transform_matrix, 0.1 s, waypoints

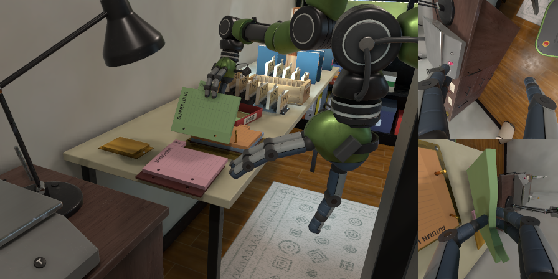R 369 -396 975, 30 75 -59, 21 55 81, 5, tips 0 -7 140, 12 15 146, -12 15 145. L 232 219 1014, 59 -1 -81, -81 0 -59, 126, tips 0 75 145, 12 -74 147, -12 -74 147. Base. Camera 306 674 1286, 6 -92 -39, -100 -8 3
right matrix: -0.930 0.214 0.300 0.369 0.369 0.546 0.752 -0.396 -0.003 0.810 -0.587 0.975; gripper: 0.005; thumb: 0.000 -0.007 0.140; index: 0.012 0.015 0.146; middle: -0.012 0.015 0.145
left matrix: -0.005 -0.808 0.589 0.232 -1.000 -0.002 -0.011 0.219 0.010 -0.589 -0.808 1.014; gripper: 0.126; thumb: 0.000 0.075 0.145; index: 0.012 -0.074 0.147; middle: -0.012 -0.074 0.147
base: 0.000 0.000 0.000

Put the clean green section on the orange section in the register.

right matrix: -0.932 0.219 0.288 0.336 0.362 0.564 0.743 -0.407 0.000 0.797 -0.605 0.974; gripper: 0.000; thumb: 0.000 0.007 0.133; index: 0.012 -0.001 0.139; middle: -0.012 -0.003 0.137
left matrix: -0.005 -0.803 0.596 0.233 -1.000 0.002 -0.005 0.219 0.002 -0.596 -0.803 1.014
base: 0.000 -0.001 0.000
